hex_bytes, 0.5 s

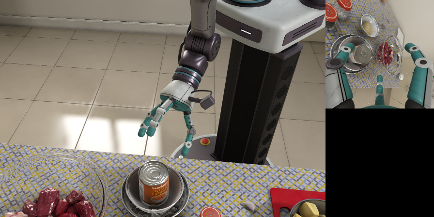R -5 514 483, -42 54 -73, -88 -44 18, 107, tips 0 -61 123, 53 30 123, -52 30 123. Camera 1462, 0 67 75, 100 0 0

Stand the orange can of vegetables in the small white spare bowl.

81F8166B08008008001A5800800800800800800800800800
